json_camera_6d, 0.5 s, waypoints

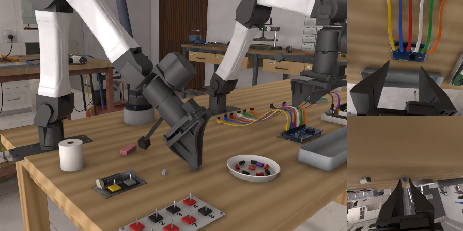R 48 106 717, 64 76 -10, 43 -25 87, 20. L 365 -40 904, -2 96 29, 82 -14 55, 75. Camera 1133, 1 -96 -28
{"right": {"position": [0.048, 0.106, 0.717], "rotation": [-0.634, 0.603, 0.484, 0.430, -0.245, 0.869], "gripper": 0.020}, "left": {"position": [0.365, -0.040, 0.904], "rotation": [-0.566, -0.251, 0.785, 0.824, -0.144, 0.548], "gripper": 0.075}}

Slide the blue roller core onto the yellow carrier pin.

{"right": {"position": [0.049, 0.106, 0.716], "rotation": [-0.625, 0.613, 0.483, 0.430, -0.247, 0.869], "gripper": 0.020}, "left": {"position": [0.365, -0.040, 0.904], "rotation": [-0.566, -0.251, 0.785, 0.824, -0.144, 0.548], "gripper": 0.075}}
